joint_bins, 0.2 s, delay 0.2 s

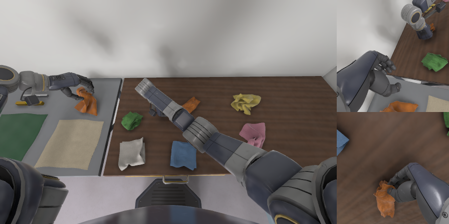R joints -29 53 -24 33 -3 -98 -56, 505 -34 833, 11 -89 -45, -6 45 -89, 0, tips 15 40 124, 22 55 127, 5 55 126, -13 47 122, -28 49 109. L joints 81 71 -81 79 113 -67 -63, 496 365 1000, 15 -19 -97, -61 76 -24, 36, tips 15 -21 124, 21 -72 125, 4 -72 125, -12 -72 122, -28 -74 109. Torso joints 623. Base. Head 0 57. Camera 103 3 1471, 54 0 -84, 0 -100 0

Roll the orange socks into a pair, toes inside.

129 127 128 132 128 127 128 0 125 101 140 129 150 135 127 141 131 128 138 128 128 138 128 128 128 128 128 128 128 128 94 128 128 128 128 128 128 128 128 128 128 128 128 128 128 128 128 128 128 128 128 128
